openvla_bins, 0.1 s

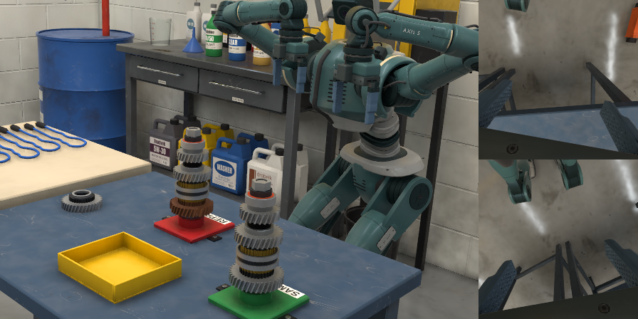R 136 -208 1870, -4 96 29, 48 27 -83, 110. L 261 -107 1544, -4 96 29, 48 27 -84, 110. Base. Camera 1362, 4 -96 -29

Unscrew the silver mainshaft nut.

128 128 128 128 128 128 209 128 128 128 128 128 128 255 128 128 128
